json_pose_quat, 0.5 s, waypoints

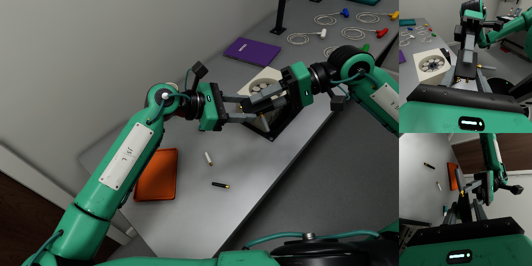R 466 253 200, -11 93 -34, -12 33 94, 38. L 462 280 194, 16 -92 -37, -99 -14 -9, 49. Camera 65 348 616, 62 9 -78, -1 -99 -13
{"right": {"position": [0.466, 0.253, 0.200], "rotation": [0.009, 0.080, -0.816, -0.573], "gripper": 0.038}, "left": {"position": [0.462, 0.280, 0.194], "rotation": [0.341, 0.607, -0.562, 0.447], "gripper": 0.049}}

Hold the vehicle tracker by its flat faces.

{"right": {"position": [0.466, 0.252, 0.199], "gripper": 0.000}, "left": {"rotation": [0.341, 0.608, -0.561, 0.447], "gripper": 0.072}}
